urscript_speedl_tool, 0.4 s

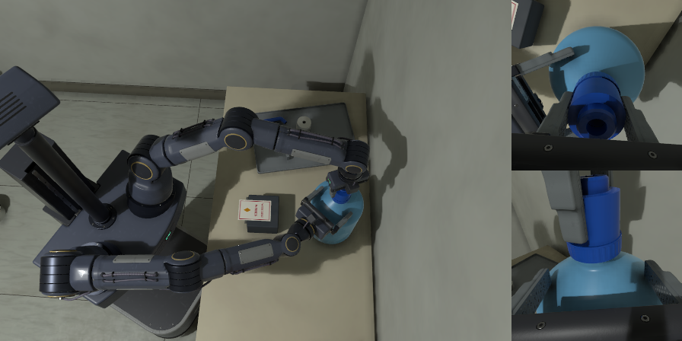R 226 1330 516, 71 20 67, 69 0 -73, 110. L 243 1270 533, 0 100 0, 95 0 31, 54. Base. Camera 1565, -2 90 43, 100 2 0

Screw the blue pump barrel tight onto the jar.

speedl(in_tool([0.000, 0.000, 0.000, 0.00, 0.00, 0.00]), a=5) # right
rq_move(0) # right
speedl(in_tool([0.000, -0.001, 0.002, 0.01, 0.00, 1.93]), a=5) # left
rq_move(152) # left
set_base([0.000, 0.000, 0.000])
